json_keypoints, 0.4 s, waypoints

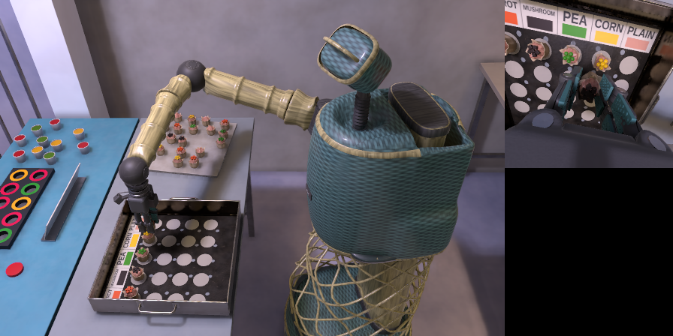R 740 -30 128, 0 0 -100, -35 -94 0, 34. Base. Camera 530 1080 1261, -10 -75 -65, -98 18 -5
{"arm": {"points": [739.3, -29.5, 247.6, 749.1, -4.3, 127.7, 730.3, -54.8, 127.6]}, "base": [0.0, 0.0, 0.000]}

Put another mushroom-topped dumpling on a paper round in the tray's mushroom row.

{"arm": {"points": [732.4, 68.4, 236.0, 739.3, 95.1, 116.2, 726.2, 43.0, 115.9]}, "base": [-0.1, 0.0, 0.000]}
